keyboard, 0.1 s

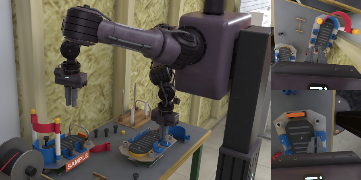R 156 671 1272, 1 100 0, 84 -1 -55, 5. L -213 482 1152, 0 100 0, -92 0 39, 13. Base. Camera 760, 2 34 94, 100 -5 0

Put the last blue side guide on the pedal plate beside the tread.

R> z8
